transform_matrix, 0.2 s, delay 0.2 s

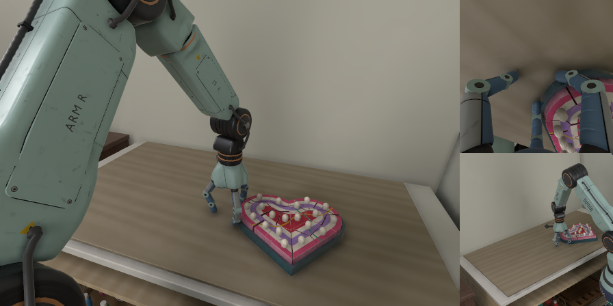R 72 -482 24, 0 0 -100, -90 -43 0, 69, tips 0 -41 146, 37 23 147, -37 22 147. Base. Camera -280 -14 452, 55 -73 -40, -79 -61 2
matrix: 0.426 -0.905 0.004 0.072 -0.905 -0.426 -0.003 -0.482 0.004 -0.002 -1.000 0.024; gripper: 0.069; thumb: 0.000 -0.041 0.146; index: 0.037 0.023 0.147; middle: -0.037 0.022 0.147
base: 0.000 0.000 0.000

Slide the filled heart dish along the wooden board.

matrix: 0.395 -0.919 0.005 0.017 -0.919 -0.395 -0.001 -0.513 0.003 -0.004 -1.000 0.024; gripper: 0.074; thumb: 0.000 -0.042 0.146; index: 0.036 0.029 0.146; middle: -0.037 0.030 0.146
